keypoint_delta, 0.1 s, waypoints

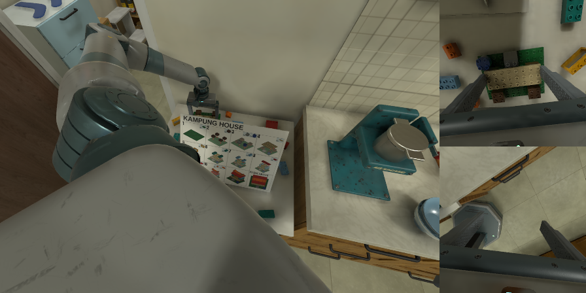R 528 489 -102, 0 100 0, 63 0 -78, 128. L -84 751 636, 0 100 1, -99 0 10, 121. Base. Head 51 59. Camera 800, 0 85 52, 100 0 0

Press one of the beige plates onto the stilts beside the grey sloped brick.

R501500499498500500500501501 L500512502509501496489501500 B500500500 E499500
